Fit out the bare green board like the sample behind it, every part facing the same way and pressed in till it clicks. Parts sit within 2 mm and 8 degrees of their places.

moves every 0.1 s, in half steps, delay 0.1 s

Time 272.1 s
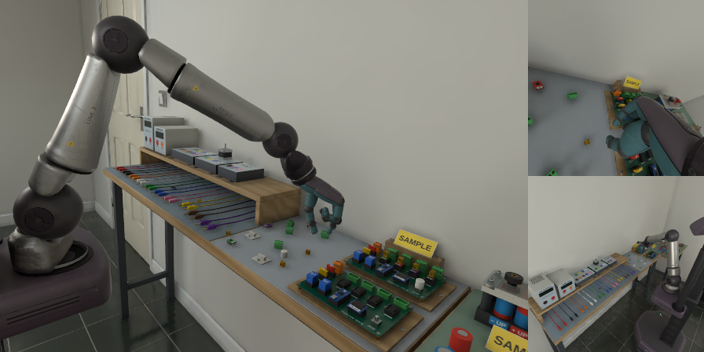C514 R539572427502600499599499515009t515530624i515564625m507543573r490540566l478539559e434480407

R485498551504428498500
R483498551504428498500
R483498551504428498500
R485498551504430498500e546534436
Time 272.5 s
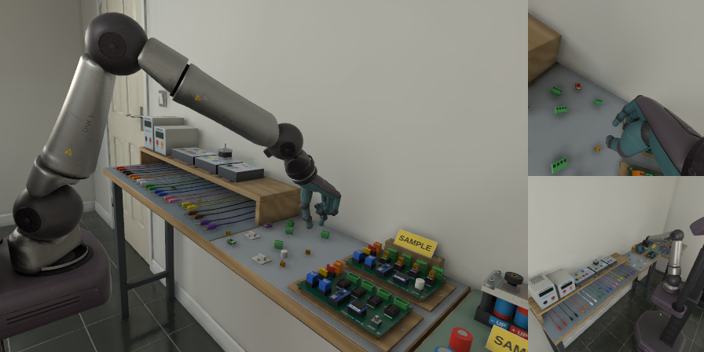C514 R536572437502600501583498555009t515530624i515564625m507543574r490540566l479539560e438482395

R485500549502430498500
R484502545502430498500
R480506544502434498500
R471516551502452500500
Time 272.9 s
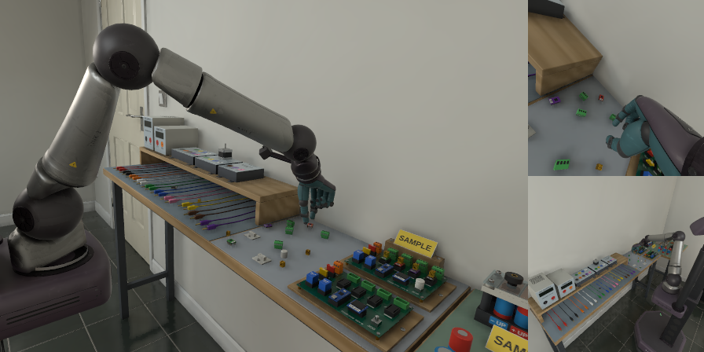C514 R534572445502600503553496585009t515530624i515564625m507543574r490540566l479539560e447488385

R464526557502472500500
R461532554
R463534545500494500500
R473528530500498500500
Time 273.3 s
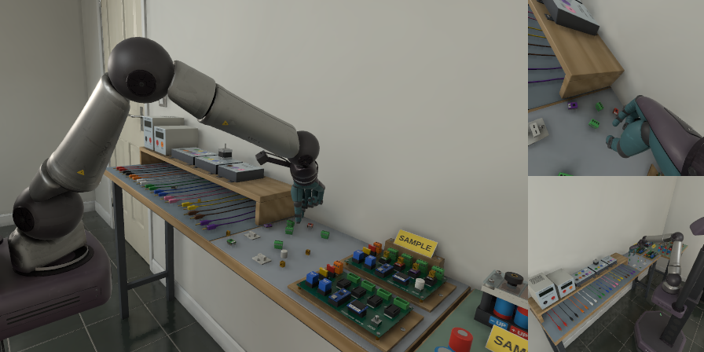C514 R529576455502600504533495594009t515530624i515564625m507543574r490540566l479539560e452492384

R482522516
R491512505
R496506502
hold
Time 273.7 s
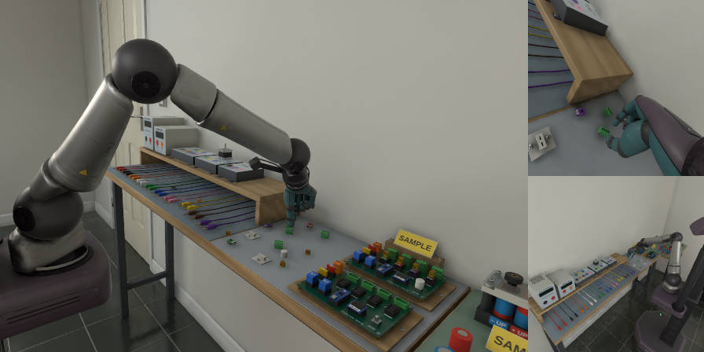C514 R525581459502600504532495595009t515530624i515564625m507543574r490540566l479539560e452492385

hold
hold
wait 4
R494508499502498500500
R490518501
